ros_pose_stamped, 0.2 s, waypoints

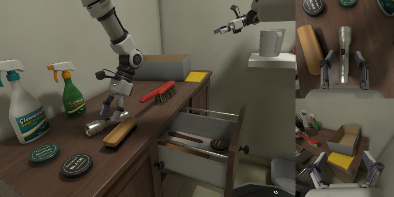R 639 -60 1059, 23 93 -29, 97 -25 -4, 96. L 227 619 861, -29 51 -81, 87 50 0, 60. Camera -370 594 1153, 91 -18 -38, -24 -97 -10
right_pose: {position: {x: 0.6389, y: -0.0597, z: 1.0587}, orientation: {x: -0.643, y: -0.483, z: -0.461, w: 0.376}}
right_gripper: {position: 0.0960}
left_pose: {position: {x: 0.2273, y: 0.6187, z: 0.8606}, orientation: {x: -0.478, y: -0.824, z: -0.154, w: 0.264}}
left_gripper: {position: 0.0600}

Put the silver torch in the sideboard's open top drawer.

right_pose: {position: {x: 0.6387, y: -0.0596, z: 1.0589}, orientation: {x: -0.642, y: -0.483, z: -0.461, w: 0.376}}
left_pose: {position: {x: 0.2241, y: 0.6236, z: 0.8430}, orientation: {x: -0.482, y: -0.829, z: -0.141, w: 0.246}}
